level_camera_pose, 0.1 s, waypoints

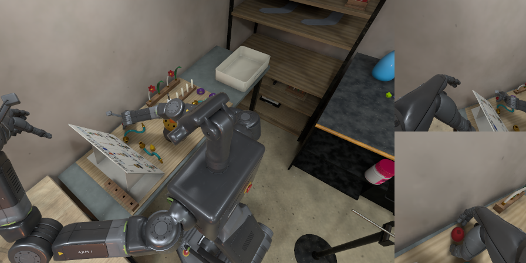R -486 996 812, -42 91 0, 0 0 100, 51, tips 15 14 124, 23 80 126, 7 80 125, -10 41 66, -21 39 60. L -521 491 403, 15 88 45, 80 16 -58, 96, tips 15 12 123, 23 -106 124, 6 -106 125, -10 -40 66, -22 -39 60. Base. Camera 1876, -4 80 59, 100 4 0
R378749453458591500500500600051t500500500i500500500m500500500r500500500l500500500 L370623351515588545580516442096t500500500i500500500m500500500r500500500l500500500 B500500500

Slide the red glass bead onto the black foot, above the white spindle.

R378749453459591500500499600040t500505500i500494499m500495500r500500499 L370623351515588544580516442096 B500499500
